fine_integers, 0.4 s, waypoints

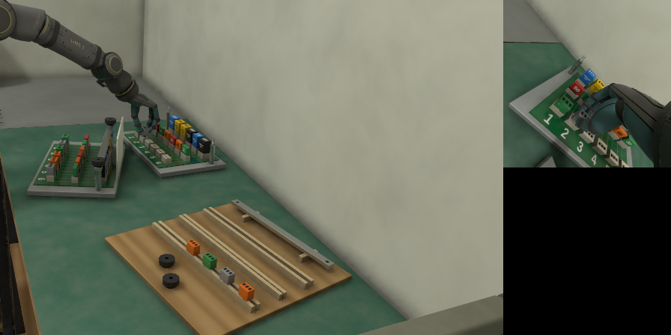R 636 218 57, 4 2 -100, 99 10 4, 10, tips 12 28 104, 20 51 106, 5 51 105. Base. Camera 196 -1181 590, 45 80 -39, 89 -45 11
63618,21806,5710,20978,23132,587,1025,1206,2834,10434,1956,5123,10552,538,5116,10530,0,0,0

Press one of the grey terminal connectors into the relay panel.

63597,21727,4646,20999,23134,533,0,1708,6041,8829,1752,3493,9834,399,3496,9731,-1,-3,0
